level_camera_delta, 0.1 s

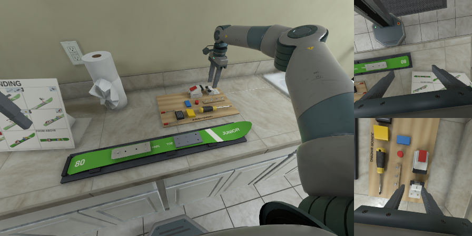R 217 431 709, -1 100 -1, -24 1 97, 56. L -453 249 204, 0 100 0, -97 0 -24, 128. Base. Head -14 46. Camera 524, 0 72 69, 100 0 0

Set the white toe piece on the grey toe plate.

R508519521501500499500 L500500500500500500500 B500500500 E500499
